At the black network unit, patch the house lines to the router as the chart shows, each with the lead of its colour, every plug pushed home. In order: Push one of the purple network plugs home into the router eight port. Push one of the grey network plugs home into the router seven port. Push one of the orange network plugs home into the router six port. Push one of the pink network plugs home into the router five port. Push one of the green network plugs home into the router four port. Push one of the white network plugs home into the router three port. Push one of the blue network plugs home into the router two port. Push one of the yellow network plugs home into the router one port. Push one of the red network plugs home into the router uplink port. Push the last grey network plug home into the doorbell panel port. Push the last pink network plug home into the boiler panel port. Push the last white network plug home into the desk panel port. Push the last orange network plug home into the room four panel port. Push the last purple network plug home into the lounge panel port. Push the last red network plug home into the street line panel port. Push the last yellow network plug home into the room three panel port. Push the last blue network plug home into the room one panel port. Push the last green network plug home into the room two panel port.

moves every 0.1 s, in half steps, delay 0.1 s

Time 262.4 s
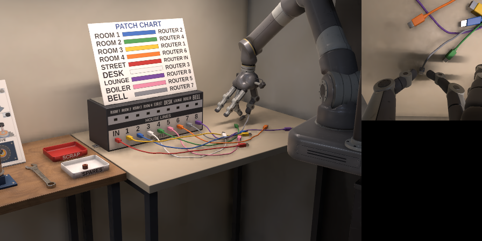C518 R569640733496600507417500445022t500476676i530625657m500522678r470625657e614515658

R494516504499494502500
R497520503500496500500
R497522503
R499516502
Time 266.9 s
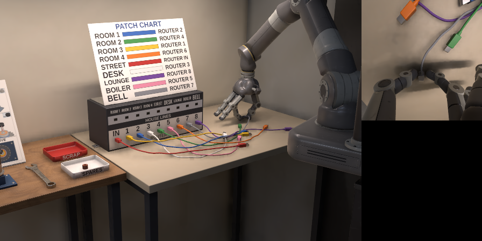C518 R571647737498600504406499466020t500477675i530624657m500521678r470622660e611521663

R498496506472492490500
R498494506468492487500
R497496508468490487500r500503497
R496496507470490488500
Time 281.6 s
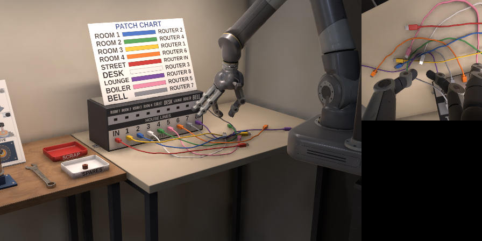C518 R546627678497599512402499482021t500477676i530620661m500521678r470620661e605494621

R542544487494528498500i500504496r500503497
R524534491497516497500i500504496
R512526496i500503497r500503497
R504516499r500503497
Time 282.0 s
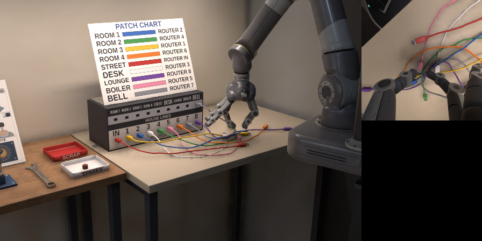C518 R557637674500600508400500504021t500477676i530621661m500521678r470619662e604495623

Rr500503497
Ri500503497r500503497
hold
R500500500i500503497r500505496
Ri500503497r500506495
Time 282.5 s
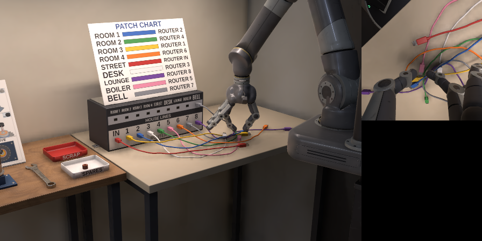C518 R557639674501600508400500504021t500477676i530619662m500521678r470616665e604495625

Ri500503497
R499500497500494500500i500503497r500505496
R499502496500486500500i500503497r500505496
R499502496500480500500r500505496
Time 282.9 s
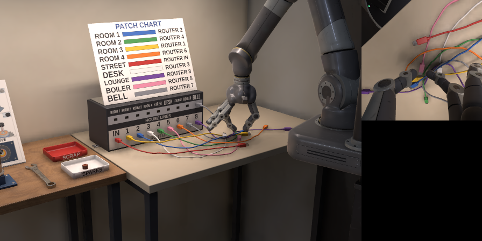C518 R557639674501600508400500502021t500477676i530617664m500521678r470619662e604495625

R500502494499474502500i500505496r500503497
R501504492499470502500i500506495
R499506491500470500500r500502498
R499512491500474500500i500505496
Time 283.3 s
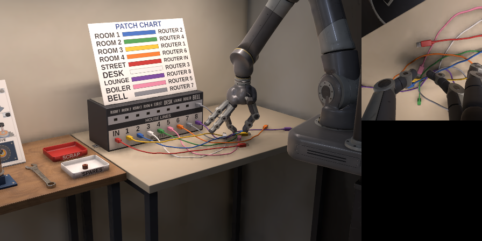C518 R557640672498600507401500483021t500477676i530618663m500521678r470623658e605495625

R499520491500480500500i500505496
R500528494500488500500i500505496
R499532496i500504497
R498522499
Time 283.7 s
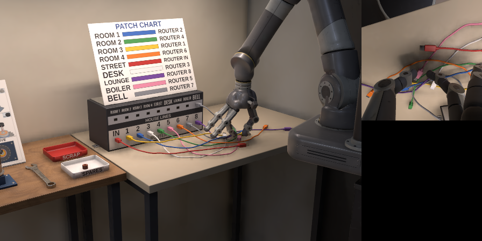C518 R557644671498600507405500468021t500477676i530622659m500521678r470625657e604496628

R499510502500502500500
R501502504499514502500
R501500504500524500500
R500500506500528500500
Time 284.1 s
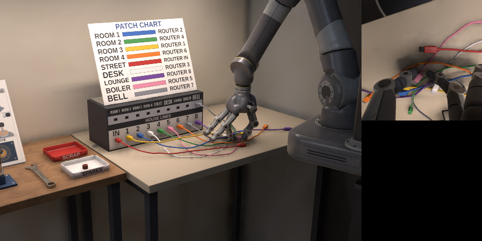C518 R557647671497600507404499472021t500477676i530624658m500521678r470625657e603498630

R499500508502530501500
R501504509500532500500
R501508509500528500500
R500508506500516500500m500499500
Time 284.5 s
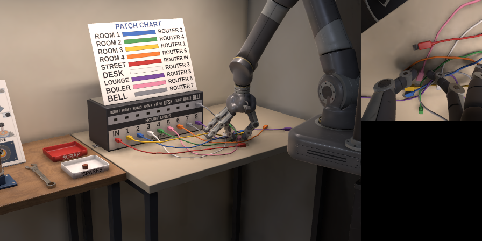C518 R557647672499600508400500495021t500477676i530624658m500521678r470625657e600498629

Rt500504500m500496500
hold
Rm500496500
Rt500505500m500495500
